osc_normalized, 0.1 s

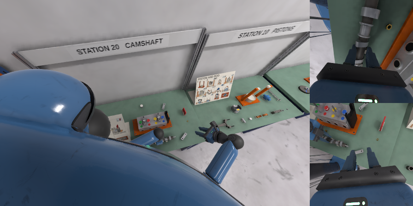R 425 -150 207, 22 60 -77, 94 -34 0, 35. L 262 92 36, 0 -1 -100, 75 66 0, 31. Base. Camera 92 31 936, 46 24 -85, 46 -89 0

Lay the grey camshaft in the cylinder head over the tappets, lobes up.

[0.000, 0.000, 0.000, 0.000, 0.000, 0.000, 0.26, -0.020, 0.022, -0.002, 0.000, 0.000, 0.000, 0.35, 0.000, 0.000, 0.000]
